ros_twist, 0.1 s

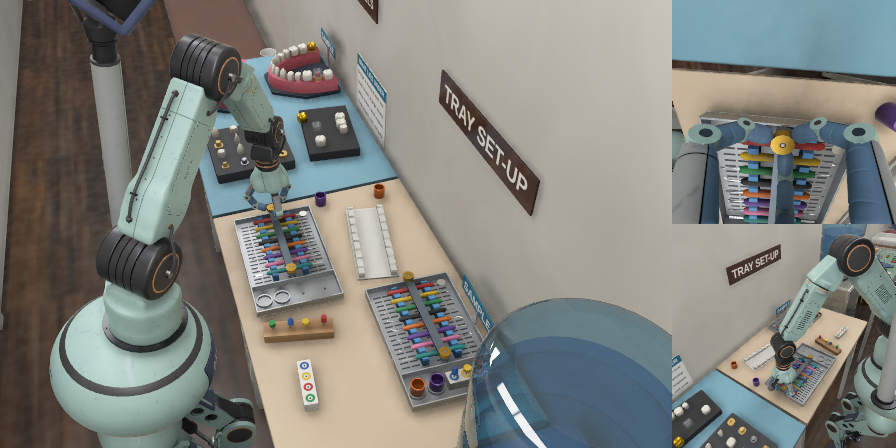R 235 376 35, 0 1 -100, 95 -30 -1, 24, tips 0 -22 131, 18 8 131, -15 11 131. Base. Camera 212 -934 1168, 10 73 -67, 99 -16 -2

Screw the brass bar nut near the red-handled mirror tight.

twist: {linear: {x: 0.000, y: 0.000, z: 0.000}, angular: {x: 0.00, y: 0.00, z: 0.00}}
gripper: {position: 0.036}
thumb: {thumb_x: 0.000, thumb_y: 0.016, thumb_z: -0.001}
index: {index_x: 0.000, index_y: 0.000, index_z: 0.000}
middle: {middle_x: -0.012, middle_y: 0.003, middle_z: -0.001}
cmd_vel: {linear: {x: 0.000, y: 0.000}, angular: {z: 0.00}}
